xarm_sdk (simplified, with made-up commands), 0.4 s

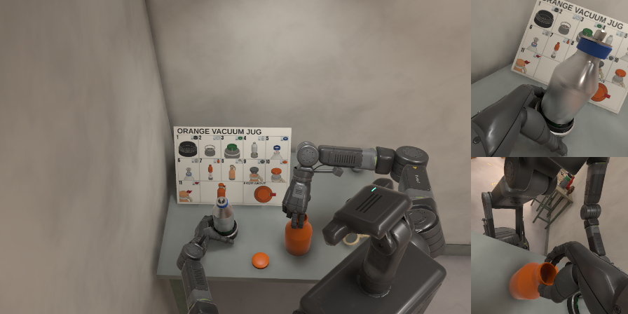R 361 -197 168, 0 0 -100, -50 86 0, 41, tips 15 15 124, 24 71 125, 6 71 125, -10 40 64, -21 40 57. L 572 -39 24, -17 -79 -59, -98 20 0, 96, tips 15 12 123, 24 -106 124, 6 -106 125, -10 -40 66, -21 -39 60. Base. Camera -180 473 1418, 53 -41 -74, -65 -76 -4
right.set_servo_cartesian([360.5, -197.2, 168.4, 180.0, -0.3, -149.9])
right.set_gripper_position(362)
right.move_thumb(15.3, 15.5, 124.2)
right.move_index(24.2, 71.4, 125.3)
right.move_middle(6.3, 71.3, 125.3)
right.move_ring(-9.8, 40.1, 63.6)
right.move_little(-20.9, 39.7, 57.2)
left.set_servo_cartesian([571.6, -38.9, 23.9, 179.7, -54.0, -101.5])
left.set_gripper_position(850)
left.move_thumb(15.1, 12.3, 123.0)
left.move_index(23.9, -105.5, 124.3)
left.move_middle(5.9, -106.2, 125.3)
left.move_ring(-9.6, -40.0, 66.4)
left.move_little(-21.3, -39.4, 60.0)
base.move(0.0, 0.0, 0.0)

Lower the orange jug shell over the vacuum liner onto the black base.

right.set_servo_cartesian([361.0, -196.7, 197.3, 180.0, -0.3, -149.9])
right.set_gripper_position(229)
right.move_thumb(17.3, 44.7, 117.2)
right.move_index(22.1, 55.5, 121.4)
right.move_middle(5.7, 55.2, 120.2)
right.move_ring(-9.7, 40.0, 59.0)
right.move_little(-20.8, 39.8, 54.4)
left.set_servo_cartesian([571.4, -38.8, 23.8, 179.7, -54.0, -101.5])
left.set_gripper_position(814)
left.move_thumb(15.1, 7.3, 124.0)
left.move_index(23.9, -97.5, 125.3)
left.move_middle(5.9, -101.2, 125.3)
left.move_ring(-9.8, -40.3, 66.3)
left.move_little(-20.7, -39.1, 59.2)
base.move(0.1, -0.1, 0.0)
